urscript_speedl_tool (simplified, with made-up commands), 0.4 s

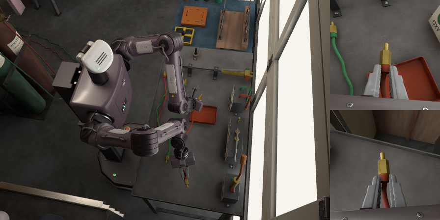R 5 1387 336, 10 80 -60, -98 0 -18, 13. L 87 1387 749, 32 79 52, 85 0 -53, 13. Base. Camera 1493, -6 89 45, 100 7 0

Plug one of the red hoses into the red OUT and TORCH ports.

right: speedl(in_tool([0.066, -0.072, 0.051, 0.41, -0.02, -0.56]), a=5)
right: rq_move(255)
left: speedl(in_tool([-0.062, 0.144, -0.049, -0.44, 0.00, 0.56]), a=5)
left: rq_move(254)
set_base([0.000, 0.000, 0.000])
